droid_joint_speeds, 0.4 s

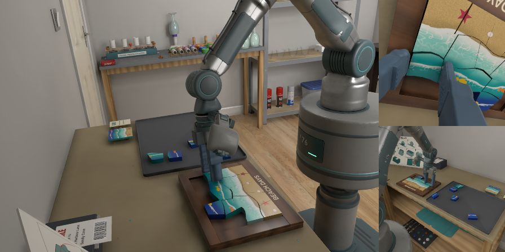R joints -14 42 95 16 43 0, 600 185 42, -2 18 -98, -4 98 18, 46. Torso joints 90. Base. Camera 856 878 515, -25 -88 -40, -95 30 -8

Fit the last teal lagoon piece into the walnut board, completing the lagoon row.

[0.06, -0.03, -0.07, -0.05, 0.22, -0.55, 0.46, 0.000, 0.000, 0.000, 0.000]
